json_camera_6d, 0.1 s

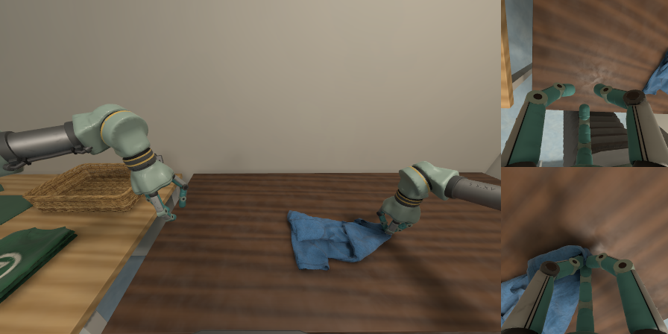R 488 221 593, 11 80 59, 33 53 -78, 0, tips 0 -7 146, 9 5 142, -2 4 147. L -215 117 463, 21 83 52, 69 -50 52, 34, tips 0 25 147, 21 -13 147, -21 -13 147. Base. Head 0 28. Camera 1312, 0 -88 -47
{"right": {"position": [0.488, 0.221, 0.593], "rotation": [0.937, -0.279, 0.210, 0.332, 0.527, -0.783], "gripper": 0.000, "thumb": [0.000, -0.007, 0.146], "index": [0.009, 0.005, 0.142], "middle": [-0.002, 0.004, 0.147]}, "left": {"position": [-0.215, 0.117, 0.463], "rotation": [-0.696, -0.253, 0.672, 0.688, -0.503, 0.523], "gripper": 0.034, "thumb": [0.000, 0.025, 0.147], "index": [0.021, -0.013, 0.147], "middle": [-0.021, -0.013, 0.147]}, "base": [0.000, 0.000, 0.000], "head": [0.000, 0.488]}

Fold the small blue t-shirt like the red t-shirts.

{"right": {"position": [0.496, 0.227, 0.596], "rotation": [0.933, -0.289, 0.217, 0.343, 0.521, -0.781], "gripper": 0.040, "thumb": [0.000, 0.023, 0.123], "index": [-0.020, -0.012, 0.117], "middle": [0.033, -0.019, 0.107]}, "left": {"position": [-0.215, 0.117, 0.463], "rotation": [-0.696, -0.252, 0.673, 0.688, -0.504, 0.522], "gripper": 0.034, "thumb": [0.000, 0.025, 0.147], "index": [0.021, -0.013, 0.147], "middle": [-0.021, -0.013, 0.147]}, "base": [0.000, 0.000, 0.000], "head": [0.000, 0.490]}
